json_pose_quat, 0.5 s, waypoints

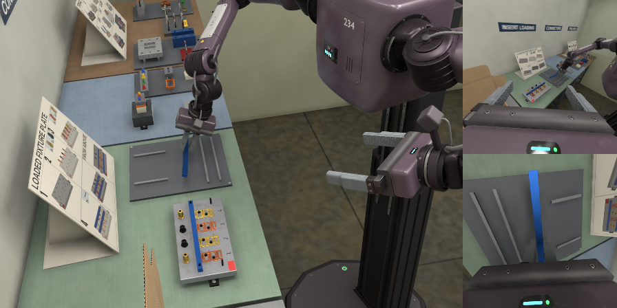R 439 -330 61, 36 -14 -92, 86 -33 39, 13. L 354 368 459, 43 -86 -29, -89 -45 3, 110. Base. Camera 781 919 991, -29 -74 -60, -91 41 -7
{"right": {"position": [0.439, -0.330, 0.061], "rotation": [0.163, 0.809, 0.553, 0.112], "gripper": 0.013}, "left": {"position": [0.354, 0.368, 0.459], "rotation": [0.321, 0.689, -0.412, 0.502], "gripper": 0.110}, "base": [0.000, 0.000, 0.000]}

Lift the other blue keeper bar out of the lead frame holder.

{"right": {"position": [0.503, -0.348, 0.057], "rotation": [0.320, 0.788, 0.486, 0.200], "gripper": 0.000}, "left": {"rotation": [0.321, 0.689, -0.413, 0.502]}}
